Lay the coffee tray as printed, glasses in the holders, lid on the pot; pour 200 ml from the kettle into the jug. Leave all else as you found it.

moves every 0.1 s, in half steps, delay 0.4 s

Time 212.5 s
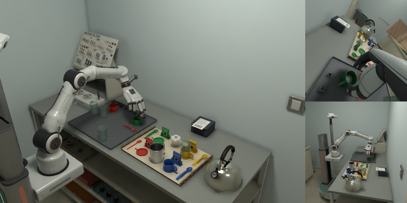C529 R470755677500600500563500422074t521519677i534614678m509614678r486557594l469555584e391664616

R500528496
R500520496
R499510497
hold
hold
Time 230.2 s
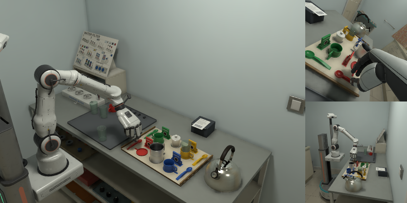C529 R469757610500600500574500433014t522549677i534584678m509584678r486558593l469557583e370641573

R499498502t500498500i500502500m500502500
R496490507500496500500t500492500i500508500m500508500
R490480520500494500500t500487500i500513500m500513500
R480476546500488500500t500484500i500516500m500516500
R468476574500480500500t500483500i500517500m500517500
R458480598500472500500t500483500i500517500m500517500
R453482611500468500500t500488500
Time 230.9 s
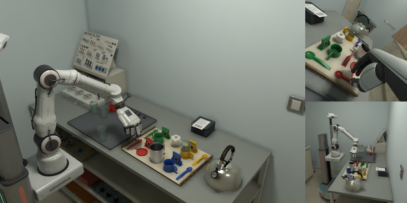C529 R468755612500600500575500434024t522544677i534589678m509589678r486557594l469556584e369641573

R451486616502468501500
R450490618504466502500
R451490619504466502500
R452490617501466503500
R451490616501466503500
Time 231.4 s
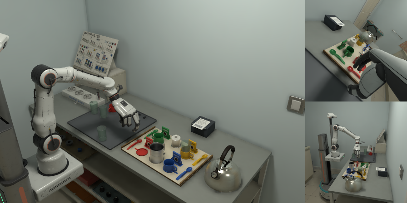C529 R459749636501600499588499453072t521520677i534613678m509613678r486557594l469556584e367641576

R451490616504466502500
R451490619504466500500
R452490617504468502500
R452490617504468502500
R452492617504466502500
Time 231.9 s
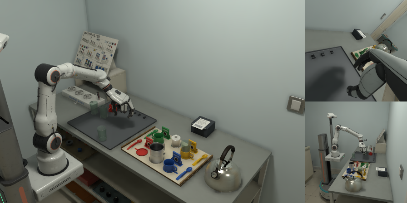C529 R446747669500600498598499482074t521519677i534614678m509614678r486557594l469556584e368644586

R452500617504466502500
R454510614504468502500
R461526597504472500500
R469540572504478500500
R482542543504486500500
